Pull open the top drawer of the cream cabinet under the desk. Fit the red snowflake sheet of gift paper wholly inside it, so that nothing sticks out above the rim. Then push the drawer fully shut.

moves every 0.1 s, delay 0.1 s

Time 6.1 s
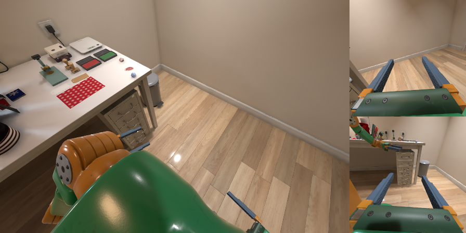C555 R541637250434514574575505566080e552595182 L463631315582511556556506417080e435592249

hold
R500502500 L500502500
R500506500e500505500 L500506500e500505500
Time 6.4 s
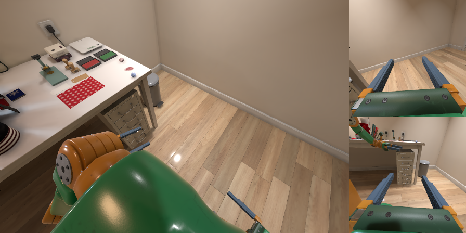C555 R541637250434514574575505566080e552595182 L463631315582511556556506417080e435592249

R500511500e500511499 L501511500e500511499
R501516500e500517499 L501516500e500517499
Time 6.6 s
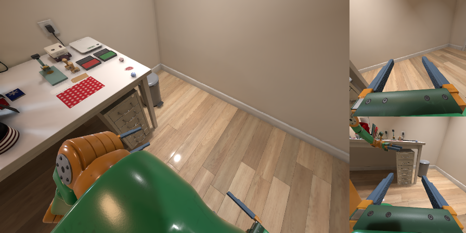C555 R541637250434514574575505566080e552595182 L463632315582511556556506417080e435591250

R501521500e500520501 L500520500e500520500
R500526500e500523503 L500525500e501523503
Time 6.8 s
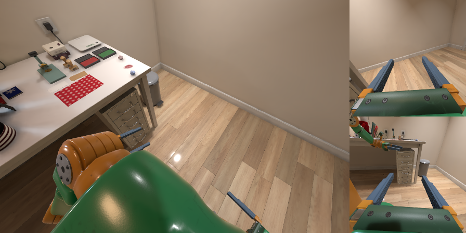C555 R541637250434514574575505566080e552596182 L463632315582511556556506417080e435592249

R500526500e500523503 L500526501e501523504
R500523501e500522501 L500524501e500522502
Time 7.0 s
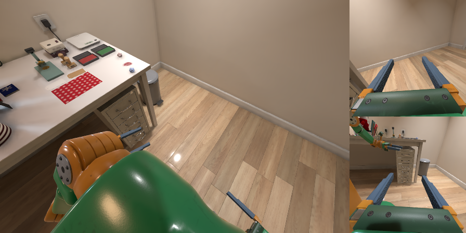C555 R541638250434514574575505566080e552596183 L463633315582511556556506417080e435593250

R500523500e501522501 L500523500e500522501
R501521500e500521499 L500521499e500521499
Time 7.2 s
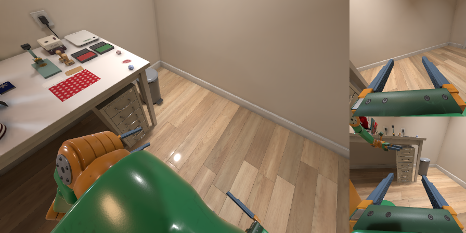C555 R541639250434514574575505566080e552595183 L463633316582511556556506417080e435591251

R501521500e500521499 L500521500e500521499
R500522500e500521500 L500522500e500521500
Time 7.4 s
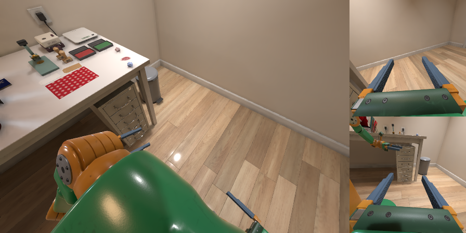C555 R541638250434514574575505566080e552595183 L463633315582511556556506417080e435591251

R500521500e500521500 L500521500e500520500
R500521500e500521500 L501521500e500520500
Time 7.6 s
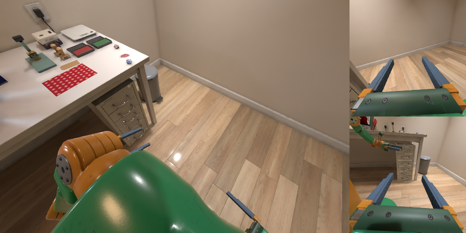C555 R541639250434514574575505566080e552595183 L463633315582511556556506417080e435592251

R500520500e500520499 L501520500e500520499
R500521500e500521500 L500521500e500521500
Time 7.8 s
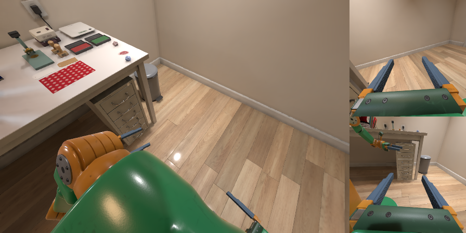C555 R541639250434514574575505566080e552595183 L463633315582511556556506417080e435591251

R501522500e500521500 L500521500e500521500
R501522500e500521500 L500521500e500521500
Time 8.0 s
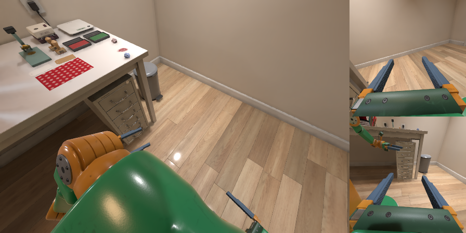C555 R541639250434514574575505566080e552595183 L463633315582511556556506417080e435591251

R500520500e500520499 L500520500e500520499
R500519500e500520498 L500520500e500520499
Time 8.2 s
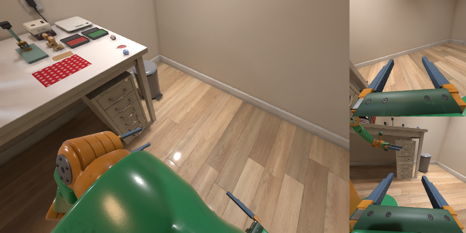C555 R541639250434514574575505566080e552595183 L463633315582511556556506417080e435591251

R500521500e500521500 L500521500e500521500
R500521500e500521500 L500520500e500520499
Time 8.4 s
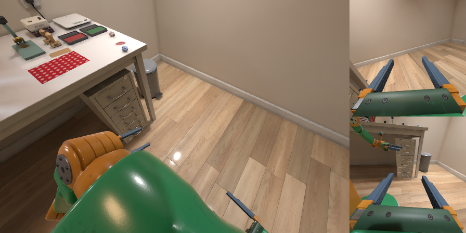C555 R541638250434514574575505566080e552595183 L463633315582511556556506417080e435591250

R500521500e500521500 L500520500e500520500
R501519500e500520499 L500520500e499520499
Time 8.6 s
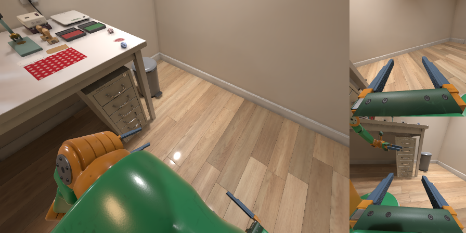C555 R541639250434514574575505566080e552595183 L463633315582511556556506417080e435591250

R501516500e500519496 L500516500e499519496
R500511500e499514495 L500510500e499514495
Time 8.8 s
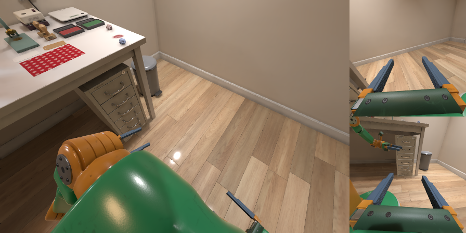C555 R541638250434514574575505566080e552595183 L463633315582511556556506417080e435591250

L500505500
hold
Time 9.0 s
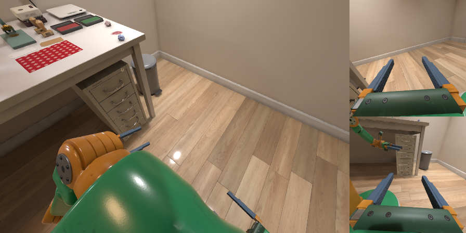C555 R541637250434514574575505566080e552595182 L463631315582511556556506417080e435591249

hold
hold
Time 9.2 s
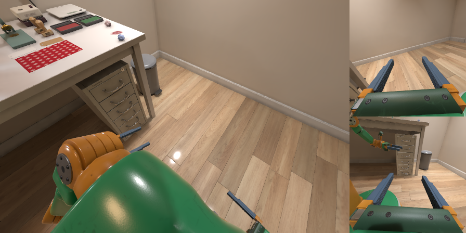C555 R541637250434514574575505566080e552595181 L463631315582511556556506417080e435592249

hold
L497498507498497498500
L493496514495493496500
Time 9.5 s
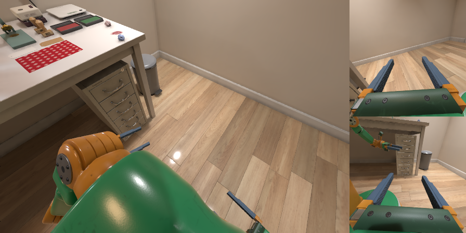C555 R541637250434514574575505566080e552595181 L463631315582511556556506417080e435592249

L490493521493489494500
L488492525492487492500
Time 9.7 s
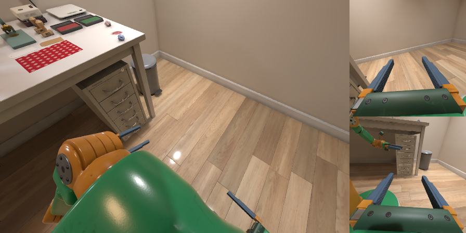C555 R541637250434514574575505566080e551595181 L461630318580511559559502420080e435592249

L487492526491486491500
L486492527491485491490
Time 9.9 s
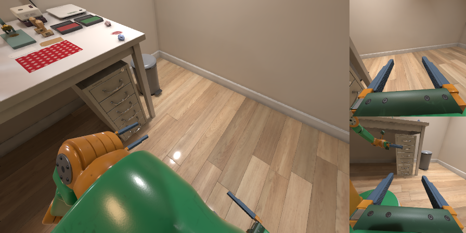C555 R541637250434514574575505566080e552595182 L459628323575510566566494425080e435592249

L485491526491485491500
L485491526491485490480
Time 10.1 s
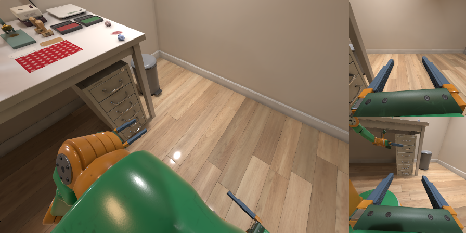C555 R541637250434514574575505566080e552595181 L456627329568510572573484433080e435592249

L485491526491485490500
L486491526491486489490
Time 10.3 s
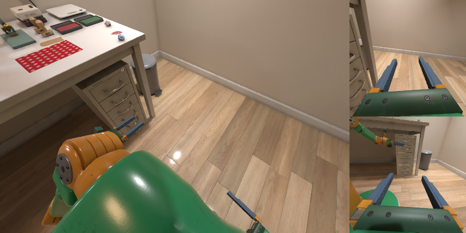C555 R541637250434514574575505566080e552595182 L453625334561510578578474442060e435592249

L485491527492486489500
L485492527492486489492
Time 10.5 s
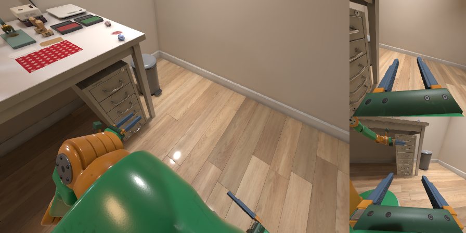C555 R541637250434514574575505566080e551595182 L450623340554511583580465452050e434591249

L485491527492486489500
L484491527492486489500
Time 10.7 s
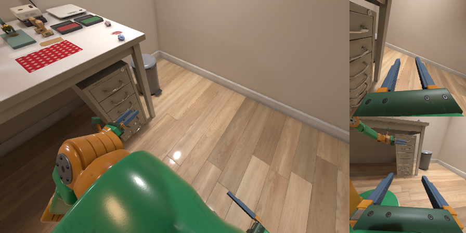C555 R541637250434514574575505566080e552595181 L447621346547512587581456462042e433591250

L484491527492486489500
L484491527492486488500
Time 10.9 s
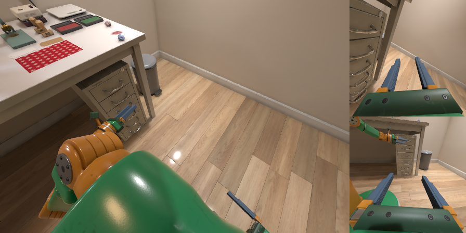C555 R541637250434514574575505566080e551595181 L443619351540514591580447473042e432590252

L485491526493486488500
L485492525493486488500
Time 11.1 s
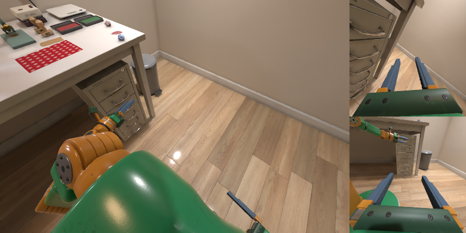C555 R541637250434514574575505566080e552595181 L440617357532516593577439484042e429589255

L486492524493486488500
L486493522494486488500
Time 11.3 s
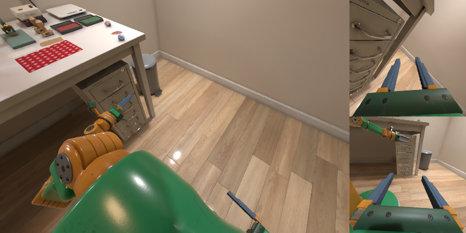C555 R541637250434514574575505566080e552595181 L437615363525519595572431495042e427588258

L487493520495485488500
L488494518495485489500
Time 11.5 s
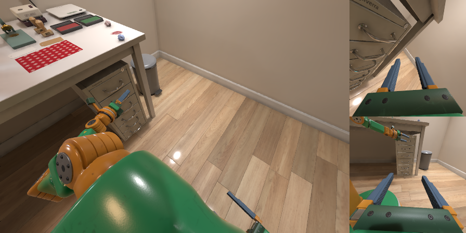C555 R541637250434514574575505566080e552595181 L434614367517521596566425505042e425585261

L490495515495485489500
L491496512496485489500
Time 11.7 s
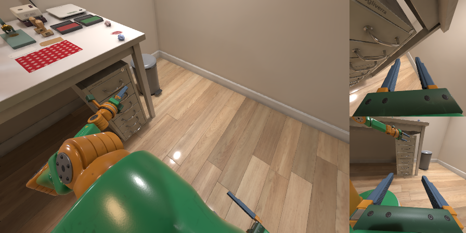C555 R541637250434514574575505566080e552595181 L431613371509524597558420515042e423584265

L492497509496484489500
L494497507497484490500
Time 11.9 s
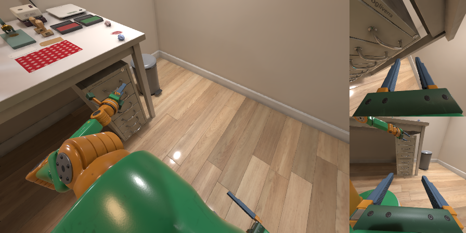C555 R541637250434514574575505566080e552595181 L429612374500527596549416523042e423583267

L495499504498484490500
L495499503499483490500e515517506
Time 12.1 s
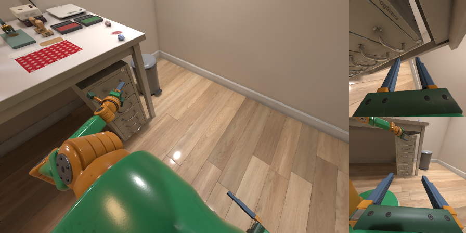C555 R541637250434514574575505566080e552595181 L428611376491530595540413531042e423584270

L495501501500483491500e519519506
L497502500501484491500
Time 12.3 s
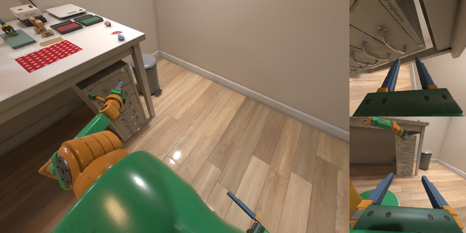C555 R541637250434514574575505566080e552595181 L427611377479532593526411537042e428589272

L497502499502484491500
L496503499503483491500
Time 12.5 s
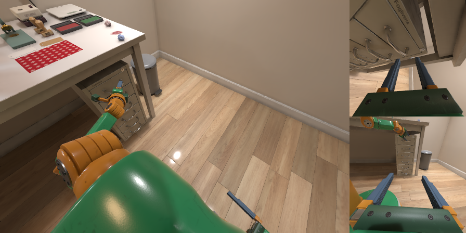C555 R541637250434514574575505566080e551595181 L426612377473532591519409538042e430591273

L496503499503483491500
L497503499503483492500
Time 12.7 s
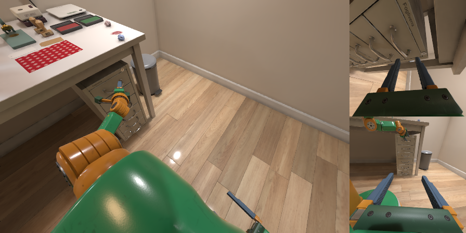C555 R541637250434514574575505566080e551595181 L425613376462533586505407538042e438596275

L497504499504483492500
L496505499505484492500
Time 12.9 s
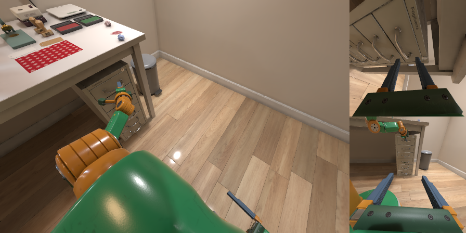C555 R541637250434514574575505566080e551595181 L424613376455534583497407536042e441597277

L496505499505484492500
L496505499505485493500
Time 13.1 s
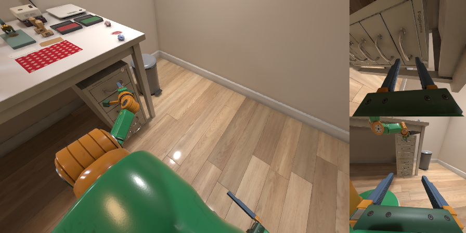C555 R541637250434514574575505566080e551595181 L423615376448534578488406532042e447599279

L498504499505487494500
L498503499504491496500
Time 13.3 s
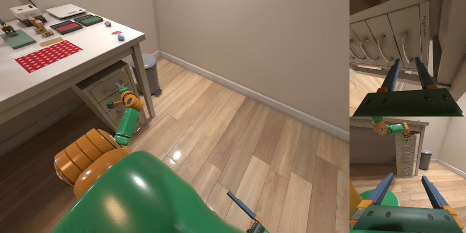C555 R541637250434514574575505566080e551595181 L422616376441534573479406527042e452600282

L499501499502495497500
hold
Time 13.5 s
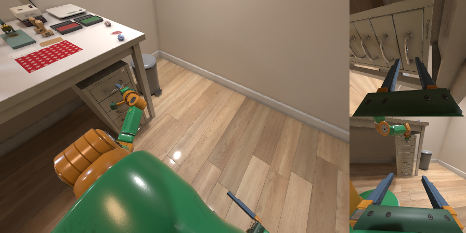C555 R541637250434514574575505566080e551595181 L422617376437534570474406522042e455600284

hold
hold
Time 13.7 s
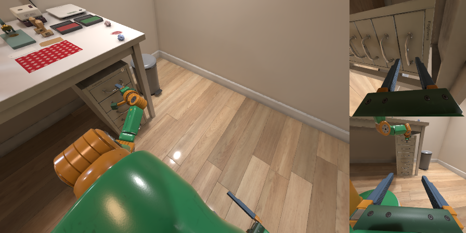C555 R541637250434514574575505566080e551595181 L422617376436534569472406521042e455600284

L496500503
L490501508500499501500
